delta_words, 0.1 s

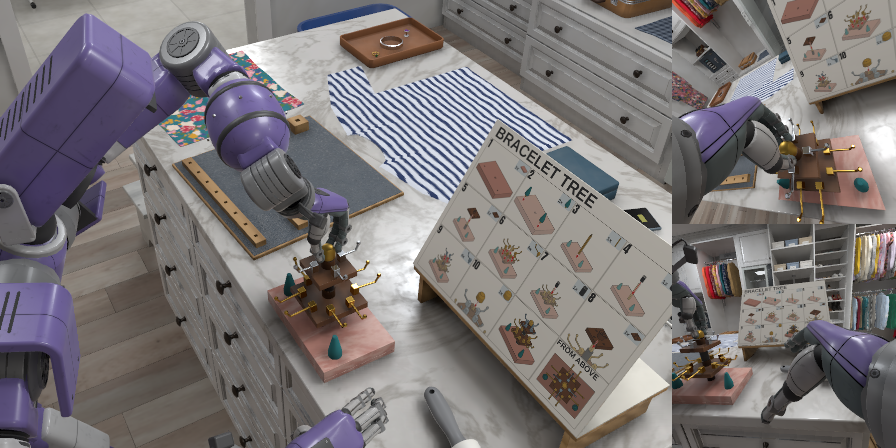R -6 863 612, 8 64 77, 88 -41 25, 96, tips 15 -12 123, 21 106 124, 4 106 125, -13 107 122. L -16 815 908, 0 100 0, -61 0 -79, 20, tips 15 -26 125, 24 -62 126, 6 -61 126, -10 -40 66. Base. Camera 1904, 0 64 77, 100 0 0

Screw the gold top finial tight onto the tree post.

R right 0t500500500i500500500m500500500r500500500 L right 0 close 17t502480494i499507497m499506496r500500497 B500500500
